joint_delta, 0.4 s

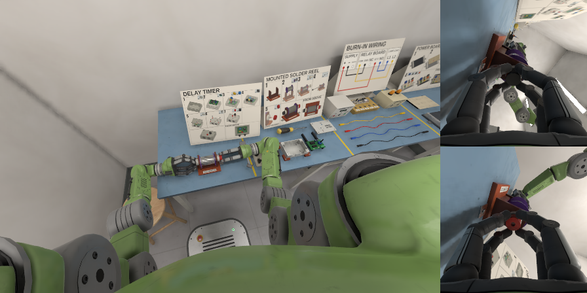R joints 23 -1 25 58 136 -145 -69, 448 -105 62, 0 99 -14, -43 12 89, 7, tips 18 -11 147, 18 11 147, -18 10 147, -18 -10 147. L joints 15 -9 61 9 129 -129 133, 450 44 59, 0 -100 0, 43 0 90, 4, tips 19 9 147, 18 -11 147, -18 -11 147, -18 12 146. Torso joints 693. Base. Head -13 57. Camera 101 -15 726, 53 -12 -84, -22 -98 0

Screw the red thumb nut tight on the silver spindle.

R499483550455493503791493t500506497i500488495m500488495r500513495 L499495450585511495227496t500484493i500520491m500520490r500481491 B500500500
